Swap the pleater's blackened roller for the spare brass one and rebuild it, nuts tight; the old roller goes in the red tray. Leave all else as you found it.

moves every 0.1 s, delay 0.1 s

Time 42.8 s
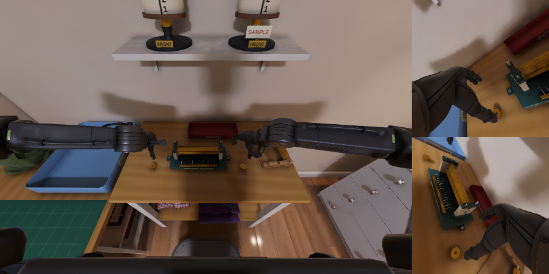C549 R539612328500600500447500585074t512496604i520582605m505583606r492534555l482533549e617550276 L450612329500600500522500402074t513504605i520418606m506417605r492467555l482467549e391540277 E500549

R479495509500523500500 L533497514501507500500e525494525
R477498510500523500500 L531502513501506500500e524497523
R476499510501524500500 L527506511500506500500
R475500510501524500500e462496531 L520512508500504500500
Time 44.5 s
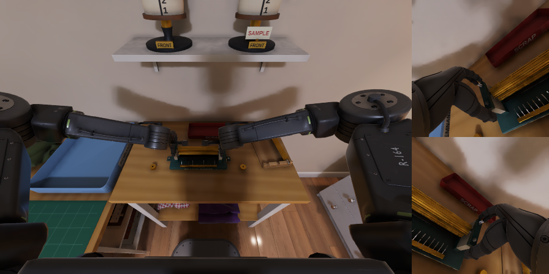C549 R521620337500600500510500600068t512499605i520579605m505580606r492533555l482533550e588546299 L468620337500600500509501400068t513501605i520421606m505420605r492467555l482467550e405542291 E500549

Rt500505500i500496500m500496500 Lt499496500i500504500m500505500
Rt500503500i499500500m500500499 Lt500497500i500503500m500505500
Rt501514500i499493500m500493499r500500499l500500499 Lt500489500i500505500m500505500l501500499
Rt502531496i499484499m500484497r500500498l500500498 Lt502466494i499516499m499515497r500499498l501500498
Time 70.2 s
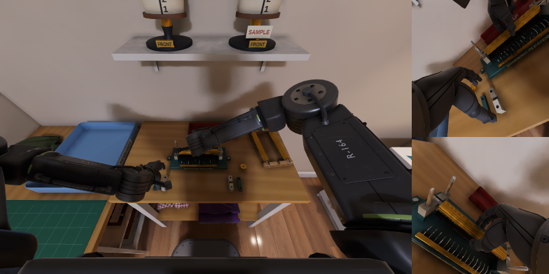C549 R495628337501600500500500600032t513518604i520562605m505562605r492534555l482533550e560546306 L458628304500600500509500400073t512504604i520418605m505418605r492467555l482467550e391554278 E500549

Rt500499500
hold
hold
Rt500505500i500495500m500496500
hold
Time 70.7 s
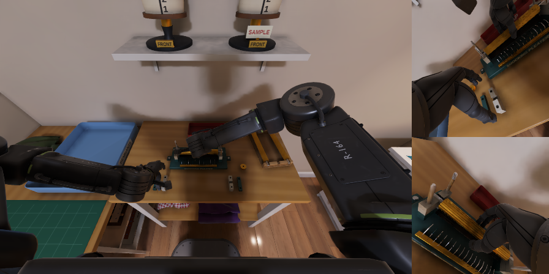C549 R495629337501600500500500600036t513515604i520563605m505564605r492534556l482533550e560547306 L458628304500600500509500400073t512504604i520418605m505418605r492467555l482467550e391554278 E500549

Rt500505500i500495500m500496500
Rt500504500i500495500m500496500
Rt500504500i500495500m500496500
Rt500504500i500495500m500496500
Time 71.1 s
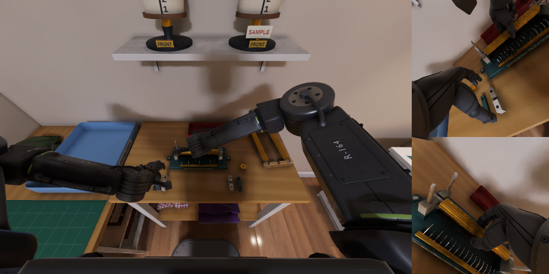C549 R495629337501600500500500600024t513521604i520556605m505558605r492534556l482533550e560547306 L458628304500600500509500400073t512504604i520418605m505418605r492467555l482467550e391554278 E500549

Rt500504500i501500500m500496500
Rt500499500m500496500
Rt500503499i500497499m500499500
Rt501511497i499492498m500496498r500500498l501500499
Rt502519494i498489497m500492496l501500498
Rt502521493i498489497m500491496r500500497
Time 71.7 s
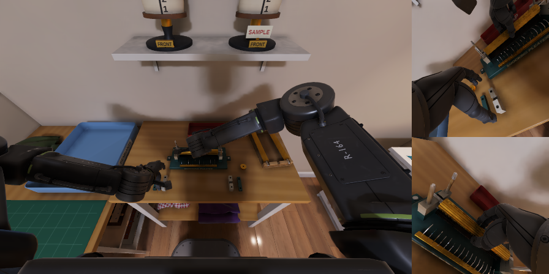C549 R495629337501600500500500600019t513523604i520554605m505555605r492534555l482533549e560547306 L458628304500600500509500400073t512504604i520418605m505418605r492467555l482467550e391554278 E500549

R501494498l501500498
R501484499i498489497r500500498l500500498
R501473499m499491496r500500498l500500498e505481498
R500463499r500500498l500500498e507474497 L501499499
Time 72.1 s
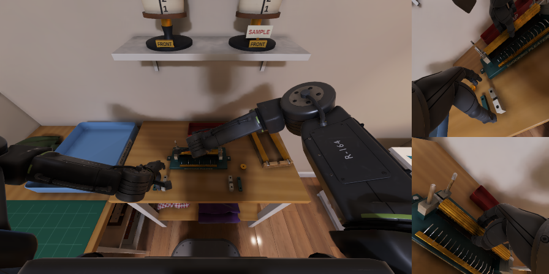C549 R495628336501600500500500600018t513524604i520554606m506555605r492534553l483533547e560546306 L458628304500600500509500400073t512504604i520418605m505418605r492467555l482467550e391554278 E500549

R501456499e507472496
R502453499r500500498l500501498e509472495
R509458501500504500500e511476495
R522468503500511500500r500500498e514479494
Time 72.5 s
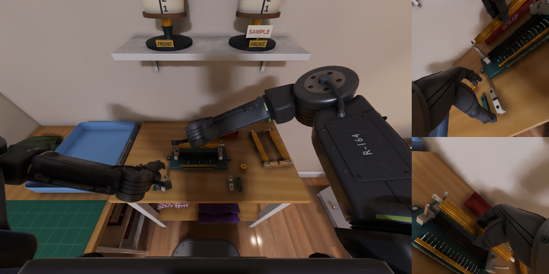C549 R495615337501600500500500600018t513524604i519554606m505554605r492534550l482533545e562537305 L458627304500600500509500400073t512504604i520418605m505418605r492467555l482467550e391554278 E500549

R534479505500517500500e513477493
R542489505500521500500e510473491
R545494506500523500500r500501499l500501499e509476491
R546497506500523500500e512485493
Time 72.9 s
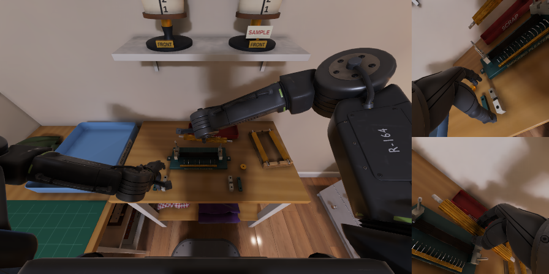C549 R504607338500600500517500599018t513524604i519554606m505554605r492534549l482534544e567529302 L458628304500600500509500400073t512504604i520418605m505418605r492467555l482467550e391554278 E500549

R546499507500523500500e513490494
R546500507500523500500e510489494
R547501507500524499500t501519493r499501499e511492494
R548502507500523499500e514497495
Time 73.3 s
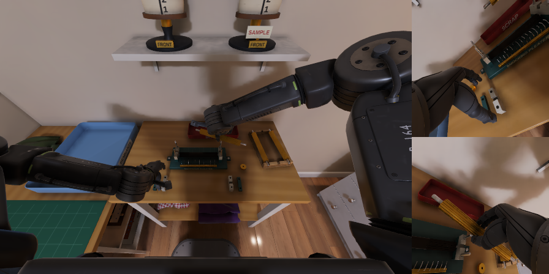C549 R520608341500600500543500590018t513524604i519554606m505554605r492535548l482535543e572524300 L458628304500600500509500400073t512504604i520418605m505418605r492467555l482467550e391554278 E500549

R549505507500523499500e518503496
R550507507500523500500e519507497
R551510507501523500500e519510498
R552511507501523500500e520511497
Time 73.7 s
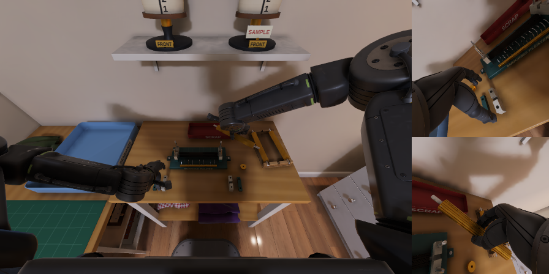C549 R536610344500600500567500575018t512524604i519554606m505555605r491535547l482535543e578524298 L458628304500600500509500400073t512504604i520418605m505418605r492467555l482467550e391554278 E500549

R552513507500523499500e518513498
R553514507500523499500e517515498
R553514507500523499500e516515498
R552514507501523500500e515515498
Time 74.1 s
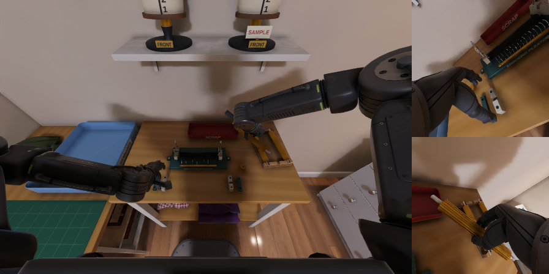C549 R557616347500600500586500550018t512524604i519554606m505555605r491535547l482535543e586529297 L458628304500600500509500400073t512504604i520418605m505418605r492467555l482467550e390554278 E500549

R552514507501523500500e514516498
R553514508501523500500e513517498
R548518507500521499500e508521501
R539523505500517499500
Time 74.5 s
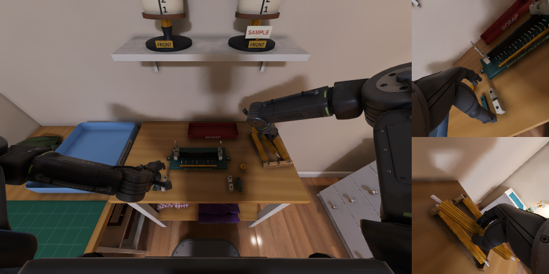C549 R572621350500600500596500528018t512524604i519554606m505555605r491535547l482535543e590533296 L458628304500600500509500400073t512504604i520418605m505418605r492467555l482467550e390554278 E500549

R526525503500511499500
R514521501501506500500
R505514499
hold
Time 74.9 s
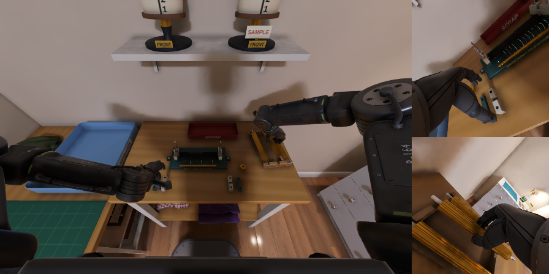C549 R583630352500600500599500512018t512524604i519554606m505555605r491535547l482535543e591541297 L458628304500600500509500400073t512504604i520418605m505418605r492467555l482467550e390554277 E500549

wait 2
R499497499
hold
R499499500
R500503500501500500500
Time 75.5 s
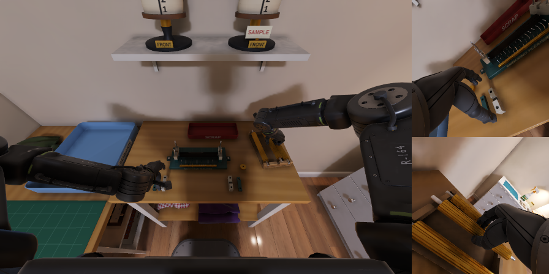C549 R584632352500600500599500511018t512524604i519554606m505555605r491535547l482535543e591542297 L458628304500600500509500400073t512504604i520418605m505418605r492467555l482467550e390554278 E500549

R500507500502500500500
R500510500
R499510500502500500500
R499509500
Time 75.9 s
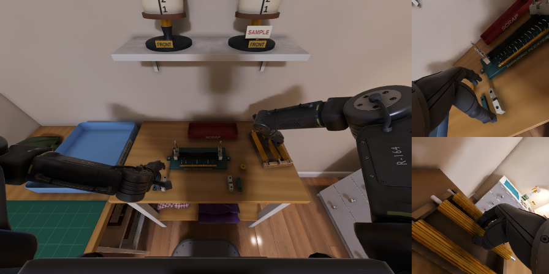C549 R584635352500600502599500511018t512524604i519554606m505555605r491535547l482535543e591544297 L458628304500600500509500400073t512504604i520418605m505418605r492467555l482467550e390554278 E500549

R499507499
hold
hold
hold
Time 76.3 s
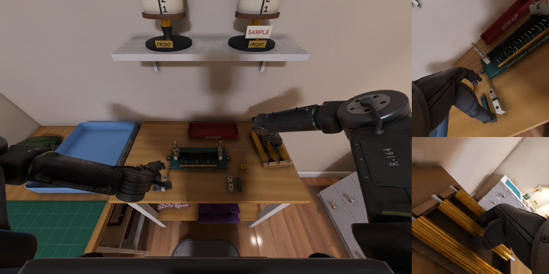C549 R584638352500600502599500511018t512524604i519554606m505555605r491535547l482535543e590547298 L458628304500600500509500400073t512504604i520418605m505418605r492467555l482467550e390554278 E500549

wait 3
R499497499
hold
hold
R499498499t501510497i500494498m500495498 L500498500
R499497499t500499500i500499500m500499500 L500496501
R499494499i500501500m500501500 L501494503
R499491499t500499500i499501500m500501500 L501492504
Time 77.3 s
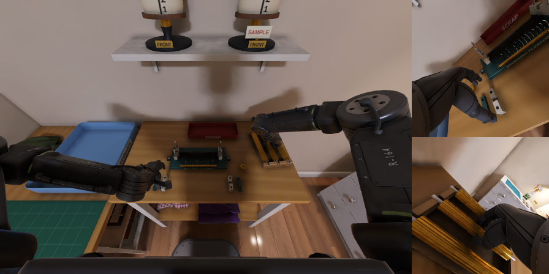C549 R583638353500600503599500511019t512524604i520555606m505555605r491535547l482535543e590547298 L458627305500600500509500400073t512504604i520418605m505418605r492467555l482467550e390554278 E500549

R499485498t500499500i499502500m500502500 L502491506
R499478498500499500500t500498500i500502500m500502500 L502489507
R494468497500496500500t500492500i500509499m500508499r500500502l500499502 L503487509
R487461496500491500500t500490500i500509499m500509500r500499503l501498503 L503485510
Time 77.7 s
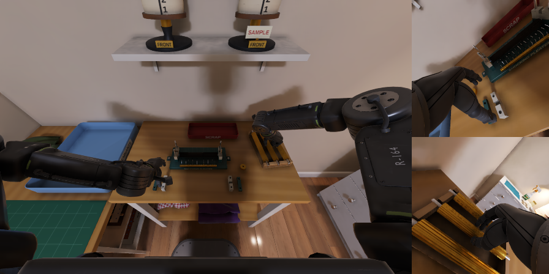C549 R583634353500600503599500512024t512522604i519558606m505558605r491535547l482535543e591544297 L459625307500600500509500400073t512504604i520418605m505418605r492467555l482467550e391552278 E500549

R478463493500486500500i500507499r501498504l500498505 L504484512
R470471491499481500500r500499505e499477496 L504483512e504486504
R466480490499479500500l500500503e495480498 L504482514
R465486490499478500500r500501503 L504482514
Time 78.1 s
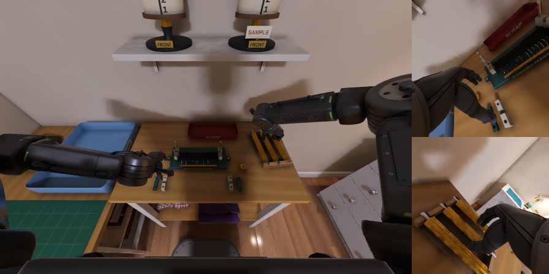C549 R577622351500600503597500526042t512513604i519567605m505567605r492534552l482533548e593536295 L460619311500600500509500400073t512504604i520418605m505418605r492467555l482467550e391549279 E500549

R464488490500478500500r500500502l501500501 L505483516
R464489490499478500500l501500501 L506485517
R465488490499478500500 L506487518
R465488490499478500500 L506489519
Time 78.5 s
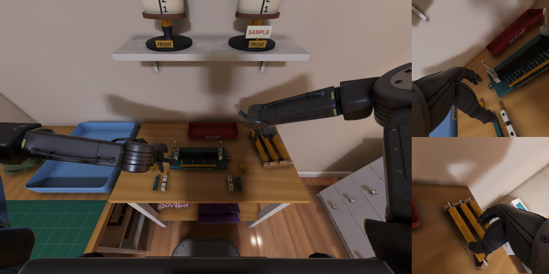C549 R564617348500600502586499551043t512512604i519567605m505567605r492534555l482533549e592530295 L462614317500600500509500400073t512504604i520418605m505418605r492467555l482467550e393545281 E500549

R465488490500477500500e491489501 L506492520
R464488490500477500500e490488501 L506494520
R465490489500478500500e491490501 L506495520
R464491489499478500500e490492502 L506497520
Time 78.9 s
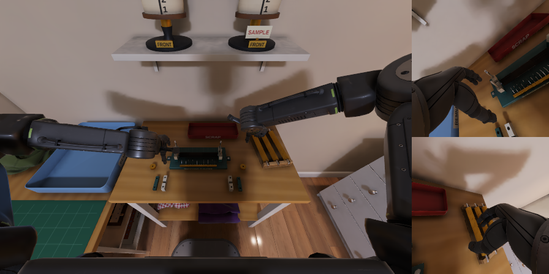C549 R552613345500600501569499572043t512512604i519567605m505567605r492534555l482533550e589526295 L464611324500600500509500400073t512504604i520418605m505418605r492467555l482467550e396543283 E500549

R464492490499478500500e491493502 L506498519
R464493490499478500500e489495503 L506499518
R464495490500478500500e488497504 L505499516
R464497489500477500500 L505499513
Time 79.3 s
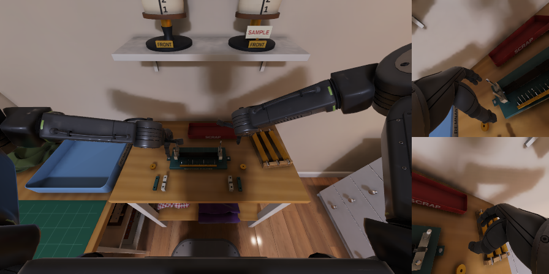C549 R539611341500600500548500588043t512512604i519567605m505567605r492534555l482533550e585524295 L466610331500600500510500400073t512504604i520418605m505418605r492467555l482467550e399542286 E500549

R464499489500477500500e494506505 L504499510
R465499490499478500500e495510506 L503499508
R470499491499482500500 L502500506
R477499493500487501500 L502500505
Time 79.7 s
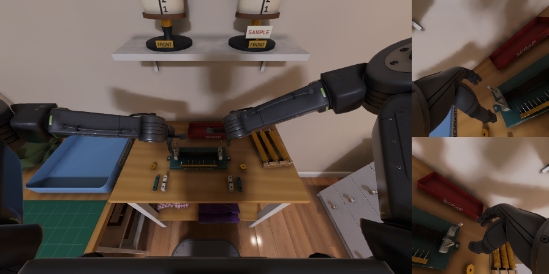C549 R527610338501600500522500597043t512512604i519567605m505567605r492534555l482533550e582525297 L467610335500600500510500400073t512504604i520418605m505418605r492467555l482467550e401542288 E500549

R486500495500492501500
hold
hold
hold
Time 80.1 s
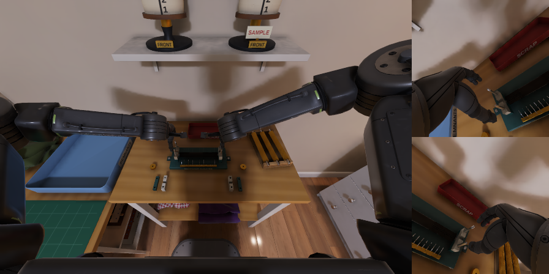C549 R520610337500600500510500599043t512512604i519567605m505567605r492534555l482533550e581526298 L468610337500600500509500400073t512504604i520418605m505418605r492467555l482467550e402542289 E500549

R501499499
L500499499
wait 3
R501508499t501497500i501503500m500503500 L500507499
R501517499t501492500i501508500m500509500 L500516499
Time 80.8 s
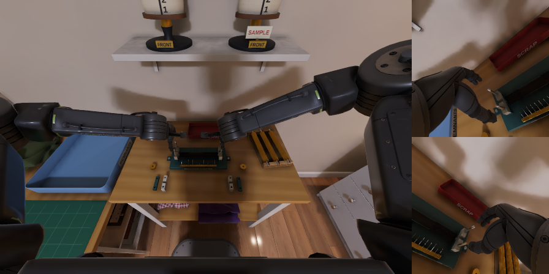C549 R520610337500600500510500599043t512512604i519567605m505567605r492534555l482533550e581526298 L468610337500600500509500400073t512504604i520418605m505418605r492467555l482467550e402542289 E500549

R502527499t500486500i500513500m500514500 L500527499e504512505
R502533499t500487500i500512500m500512500e501532508 L500533499e506516506
R502534499501500500500e503534507 L501534498e505517507
R502532499i500503500 L501532498e505519506
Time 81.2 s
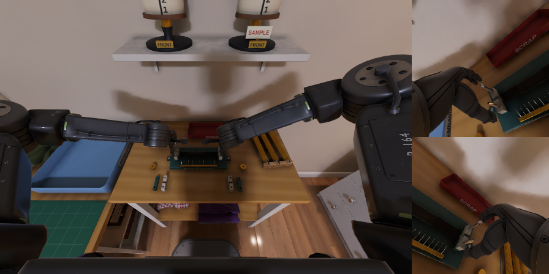C549 R521620337500600499510501599071t513498604i520581605m505581606r492534555l482533550e580532300 L467620337500600500509500400073t512504604i520418605m505418605r492467555l482467550e403546290 E500549

R501527499m500501500 L501526498e505514505
R500521499 L500521498
R500513499 L500513499
hold
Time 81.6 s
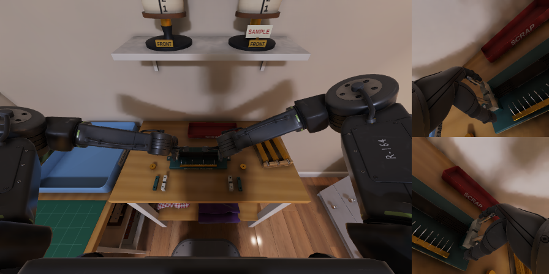C549 R521628337500600500510500599074t513496604i520582605m505582605r492534555l482533550e580541302 L467628336500600500510500400073t512504604i520418605m505418605r492467555l482467550e405551291 E500549

hold
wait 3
Rt500504500m500498500 Lt500496500i500501500m500503500
Rt500506500m500492500 Lt500494500m500505500
Rt500506500m500490500 Lt500494500i500501500m500505500
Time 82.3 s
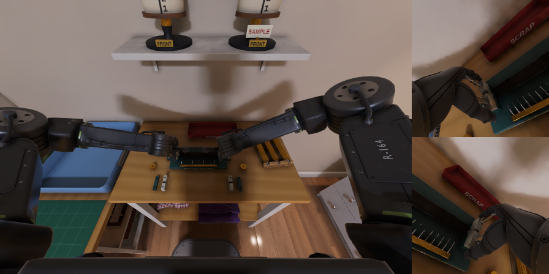C549 R521629337500600500510500599071t513498604i520583605m505581605r492534555l482533550e580542302 L467629337500600500509500400070t513501604i520418605m505419605r492467555l482467550e405551292 E500549

Rt500506500m500495500 Lt500494500m500505500
Rt500506501i500497501 Lm500505500
Rt501524498i499487501m500491498r500500499l500500499 Lt500494501i500505501m500502500
Rt503542490i499476501m499481496r500500497l500500498 Lt501477498i499513501m500509499r500499498l500500499
